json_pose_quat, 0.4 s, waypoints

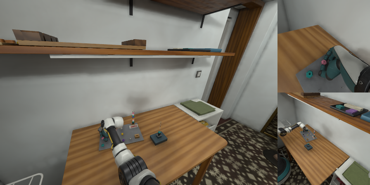R 690 -74 6, -8 25 -97, 95 31 0, 9, tips 18 30 106, 18 64 108, 6 43 74, -10 40 66, -22 39 59. Base. Camera 106 -46 628, 80 -44 -40, -47 -88 3
{"arm": {"position": [0.690, -0.074, 0.006], "rotation": [0.104, -0.581, -0.804, -0.077], "gripper": 0.009, "thumb": [0.018, 0.030, 0.106], "index": [0.018, 0.064, 0.108], "middle": [0.006, 0.043, 0.074], "ring": [-0.010, 0.040, 0.066], "little": [-0.022, 0.039, 0.059]}, "base": [0.000, 0.000, 0.000]}

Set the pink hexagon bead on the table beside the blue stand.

{"arm": {"position": [0.691, -0.074, 0.006], "gripper": 0.004, "thumb": [0.018, 0.032, 0.106], "index": [0.019, 0.058, 0.108]}}
